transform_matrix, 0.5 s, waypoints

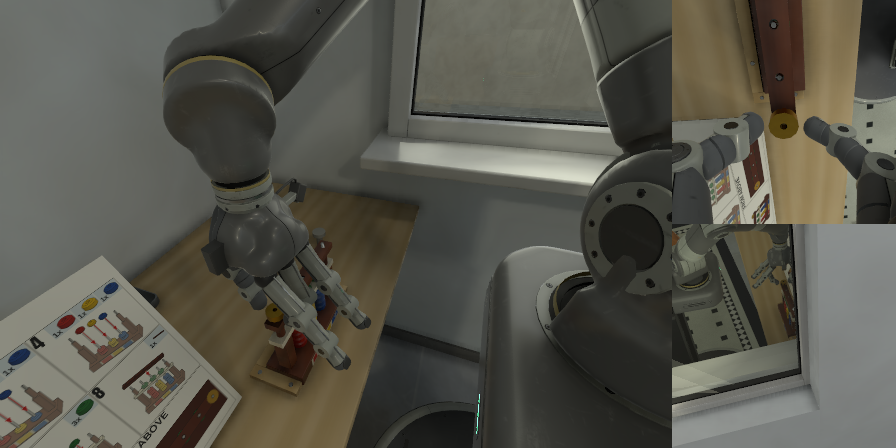R 425 24 173, 0 0 -100, -100 10 0, 36, tips 0 -30 175, 30 122 159, 0 28 178, -30 125 157. Base. Camera 216 230 511, 36 -72 -59, -91 -42 -5
matrix: -0.099 -0.995 0.001 0.425 -0.995 0.099 0.003 0.024 -0.003 -0.001 -1.000 0.173; gripper: 0.036; thumb: 0.000 -0.030 0.175; index: 0.030 0.122 0.159; middle: 0.000 0.028 0.178; ring: -0.030 0.125 0.157
base: 0.000 0.000 0.000

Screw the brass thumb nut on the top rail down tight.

matrix: -0.105 -0.994 0.001 0.425 -0.994 0.105 0.003 0.024 -0.003 -0.001 -1.000 0.174; gripper: 0.028; thumb: 0.000 -0.026 0.175; index: 0.030 0.125 0.156; middle: 0.000 0.022 0.178; ring: -0.030 0.124 0.157
